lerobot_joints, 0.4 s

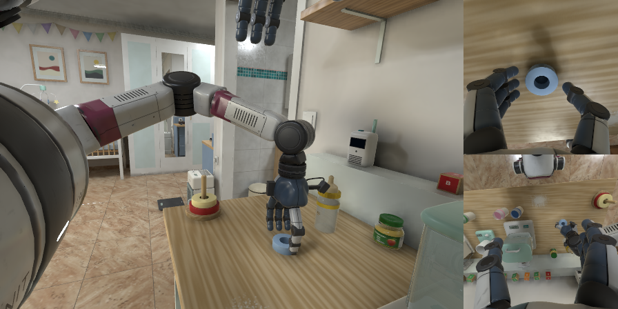R joints 164 5 74 62 -33 -110 -31, 460 -3 430, 0 0 -100, 0 100 0, 126, tips 0 -75 145, 23 74 147, 0 74 147, -23 74 147. L joints 129 28 60 93 -68 -72 130, 604 148 33, 0 0 -100, -26 -97 0, 73, tips 0 47 145, 23 -44 147, 0 -44 147, -23 -44 146. Torso joints 137. Camera 302 -240 324, 37 91 -21, 93 -37 3
{"right_j1.pos": 164.2, "right_j2.pos": 4.9, "right_j3.pos": 74.2, "right_j4.pos": 61.7, "right_j5.pos": -32.9, "right_j6.pos": -110.4, "right_j7.pos": -31.0, "right_grip.pos": 100, "right_thumb_x.pos": 0.0, "right_thumb_y.pos": -75.3, "right_thumb_z.pos": 145.1, "right_index_x.pos": 23.0, "right_index_y.pos": 73.6, "right_index_z.pos": 146.7, "right_middle_x.pos": 0.0, "right_middle_y.pos": 73.6, "right_middle_z.pos": 146.7, "right_ring_x.pos": -23.0, "right_ring_y.pos": 73.6, "right_ring_z.pos": 146.7, "left_j1.pos": 129.3, "left_j2.pos": 28.5, "left_j3.pos": 59.5, "left_j4.pos": 93.0, "left_j5.pos": -68.3, "left_j6.pos": -72.2, "left_j7.pos": 130.4, "left_grip.pos": 58, "left_thumb_x.pos": 0.0, "left_thumb_y.pos": 46.7, "left_thumb_z.pos": 144.8, "left_index_x.pos": 23.0, "left_index_y.pos": -44.3, "left_index_z.pos": 146.6, "left_middle_x.pos": 0.0, "left_middle_y.pos": -44.1, "left_middle_z.pos": 146.6, "left_ring_x.pos": -23.0, "left_ring_y.pos": -44.3, "left_ring_z.pos": 146.4, "t1.pos": 137.0}

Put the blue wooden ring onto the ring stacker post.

{"right_j1.pos": 164.3, "right_j2.pos": 4.9, "right_j3.pos": 74.2, "right_j4.pos": 61.6, "right_j5.pos": -32.9, "right_j6.pos": -110.4, "right_j7.pos": -31.0, "right_grip.pos": 100, "right_thumb_x.pos": 0.0, "right_thumb_y.pos": -75.3, "right_thumb_z.pos": 145.1, "right_index_x.pos": 23.0, "right_index_y.pos": 73.6, "right_index_z.pos": 146.8, "right_middle_x.pos": 0.0, "right_middle_y.pos": 73.6, "right_middle_z.pos": 146.8, "right_ring_x.pos": -23.0, "right_ring_y.pos": 73.6, "right_ring_z.pos": 146.8, "left_j1.pos": 128.0, "left_j2.pos": 28.6, "left_j3.pos": 59.7, "left_j4.pos": 93.3, "left_j5.pos": -69.6, "left_j6.pos": -71.4, "left_j7.pos": 131.0, "left_grip.pos": 31, "left_thumb_x.pos": 0.0, "left_thumb_y.pos": 33.3, "left_thumb_z.pos": 144.8, "left_index_x.pos": 23.0, "left_index_y.pos": -25.7, "left_index_z.pos": 146.6, "left_middle_x.pos": 0.0, "left_middle_y.pos": -25.8, "left_middle_z.pos": 146.6, "left_ring_x.pos": -23.0, "left_ring_y.pos": -25.9, "left_ring_z.pos": 146.4, "t1.pos": 136.7}
